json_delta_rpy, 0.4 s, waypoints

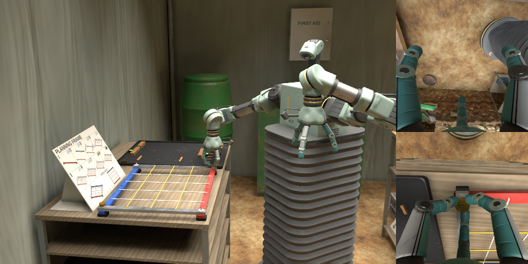R 390 -289 56, 0 0 -100, 89 46 0, 19, tips 0 -16 144, 17 5 144, -13 15 145. L 383 417 327, 0 0 -100, 0 -100 0, 142, tips 0 82 147, 71 -41 147, -71 -41 147. Base. Camera 1287 1457 743, -41 -88 -26, -90 43 -2

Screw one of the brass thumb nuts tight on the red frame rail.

{"right": {"position": {"x": 0.3, "y": -0.3, "z": 1.0}, "rotation": {"roll": 0.0, "pitch": 0.0, "yaw": -5.6}, "grip": 0.12, "thumb": {"thumb_x": 2.0, "thumb_y": 19.9, "thumb_z": -11.8}, "index": {"index_x": -40.0, "index_y": 0.0, "index_z": -26.0}, "middle": {"middle_x": 21.7, "middle_y": -34.0, "middle_z": -24.8}}, "left": {"position": {"x": 0.0, "y": 0.0, "z": 0.1}, "rotation": {"roll": 0.1, "pitch": 0.0, "yaw": 0.0}}, "base": {"forward": -0.1, "left": 0.0, "turn_left": 0.0}}
